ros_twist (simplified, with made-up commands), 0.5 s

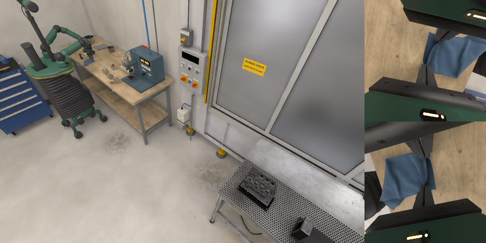R 517 30 123, -10 1 -100, 100 1 -9, 3. L 536 129 125, -4 -14 -99, -100 -1 4, 2. Base. Camera -597 -2627 1442, 53 44 -72, 63 -77 -1

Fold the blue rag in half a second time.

right_twist: {linear: {x: 0.004, y: 0.012, z: -0.010}, angular: {x: -0.03, y: 0.01, z: 0.00}}
right_gripper: {position: 0.000}
left_twist: {linear: {x: 0.001, y: 0.008, z: -0.003}, angular: {x: 0.00, y: 0.00, z: 0.00}}
left_gripper: {position: 0.000}
cmd_vel: {linear: {x: 0.000, y: 0.000}, angular: {z: 0.000}}
